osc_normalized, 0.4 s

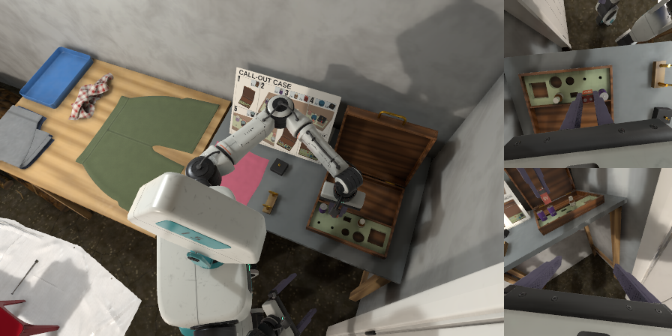R 300 -82 809, 65 51 -56, 36 -86 -37, 128. L 460 160 932, -1 0 -100, -88 47 0, 25. Base. Camera 208 -227 2114, -1 46 -89, 99 -13 -8

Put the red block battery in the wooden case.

[0.000, 0.000, 0.000, 0.000, 0.000, 0.000, -1.00, 0.284, -0.029, -0.200, -0.002, 0.002, -0.072, 0.99, 0.000, 0.000, 0.000]
